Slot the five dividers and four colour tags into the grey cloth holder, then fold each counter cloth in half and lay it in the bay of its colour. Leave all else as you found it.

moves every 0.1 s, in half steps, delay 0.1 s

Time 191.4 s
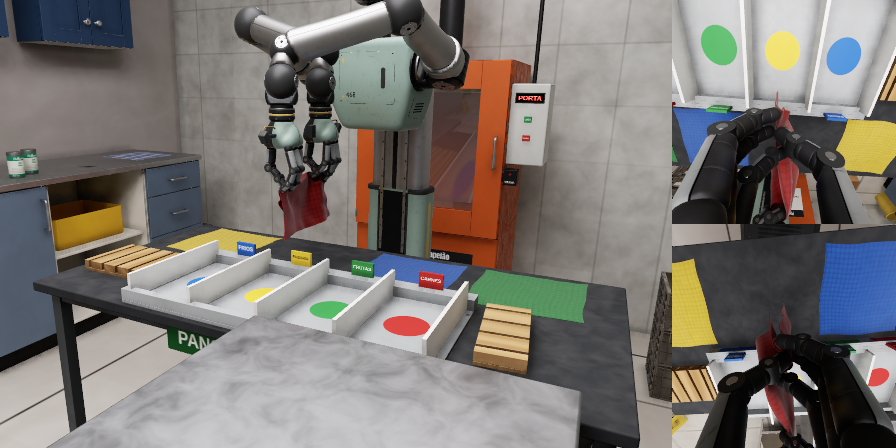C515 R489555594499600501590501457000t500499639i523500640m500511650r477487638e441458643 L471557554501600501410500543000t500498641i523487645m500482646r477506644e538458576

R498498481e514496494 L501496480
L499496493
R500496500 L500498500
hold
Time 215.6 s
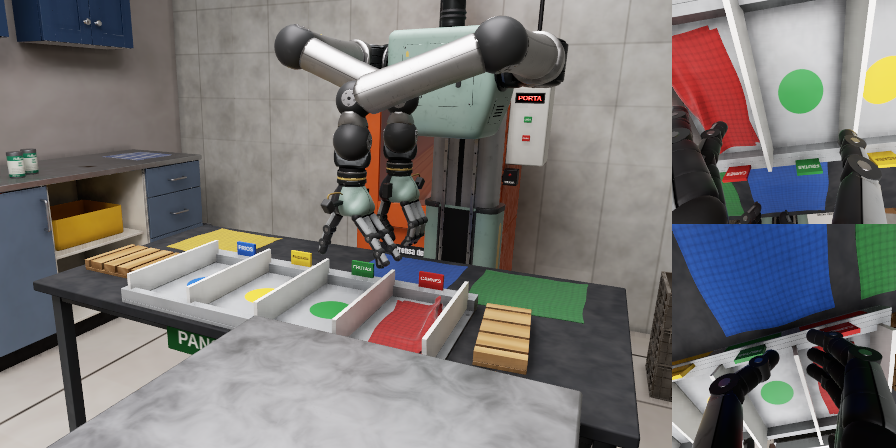C515 R536584547499600500579501439031t500485645i523534647m500535647r477534647e478478572 L510585511500600500421501561126t500575645i523399630m500426647r477398630e575481503

Rt500462506i500541498m500525503r500545496 Li500499499
Rt500451502i500550491m500529501r500550491
Rt500456496i500548482m500527497r500547482
Ri500526487r500524487 Lt500501500
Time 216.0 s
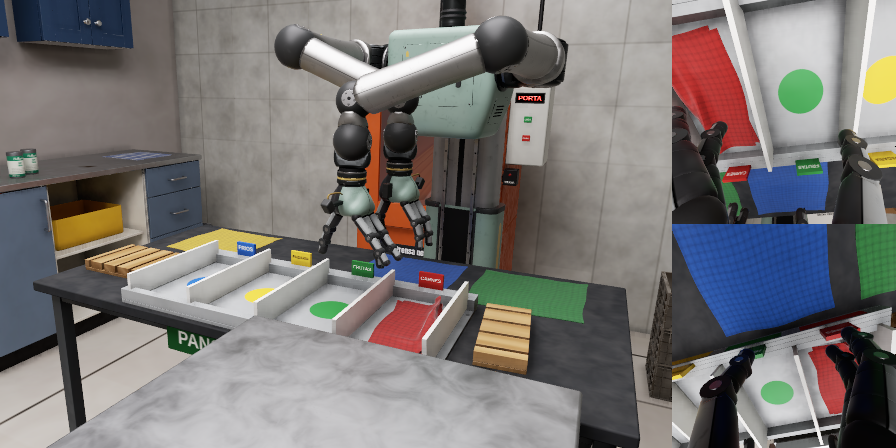C515 R536584547499600500579501439097t500447651i523579644m500562650r477581643e478478572 L510585511500600500421501561126t500575645i523398629m500426647r477399630e575481503

Rt500484495i500513491r500512492
Rt500490496i500507494r500507495
Rm500502500r500505496
Rt500498499 B498502501
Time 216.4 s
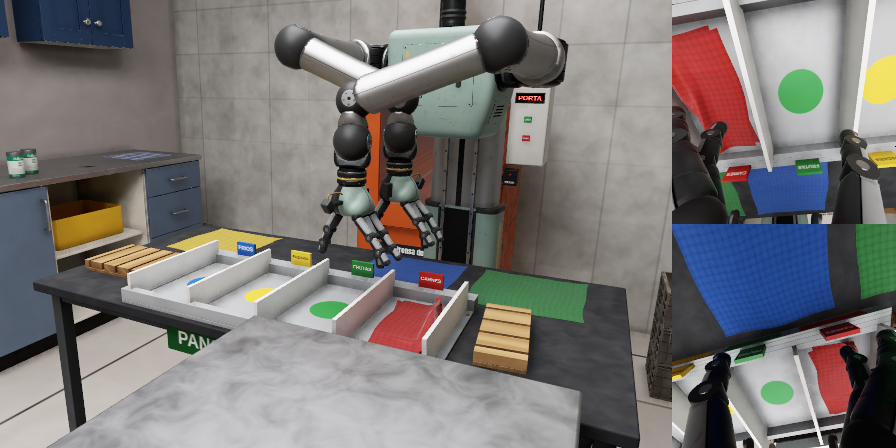C515 R536584547499600500579501439126t500426646i523600631m500573646r477601630e478478572 L510585511500600500421501561126t500576645i523398629m500426647r477399630e575481503

B492507504
Ri500501500r500503497 B483514509
Rr500503497 L508496502 B474522513
B467529517
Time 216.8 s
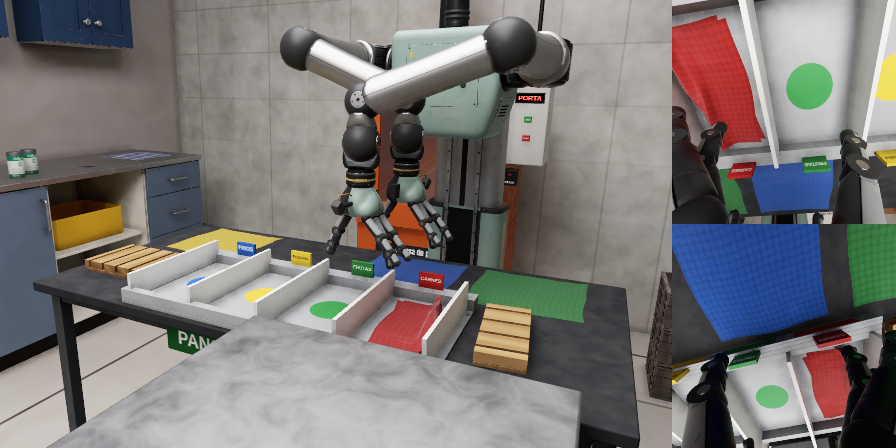C515 R542584548500600500580500441126t500424645i523603629m500574647r477600632e483478571 L517586511501600500420501560126t500576645i523398629m500426647r477399630e582481504

B460534521
Rr500503498 B455538523
B453540524
Rr500503497 B450542526
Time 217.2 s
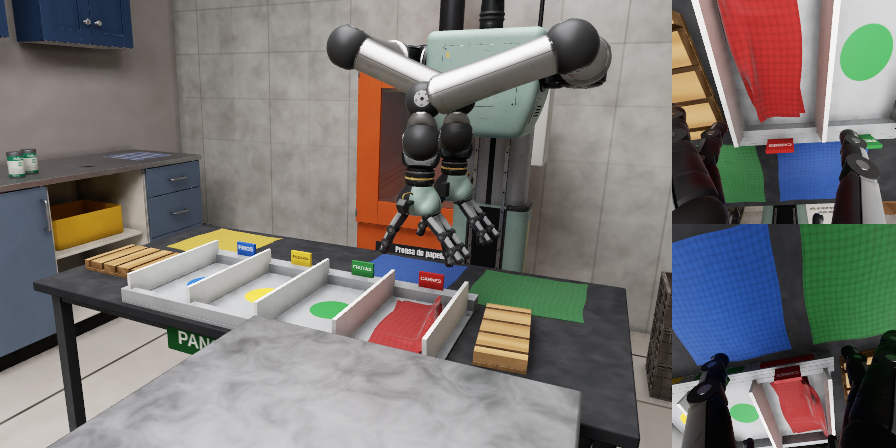C515 R572584552499600500584501446126t500424645i523603629m500574647r477600631e507478571 L549585513500600500416500555126t500576645i523398629m500426647r477399630e610481510

B450541526
B452540525
B457536522
B462532520
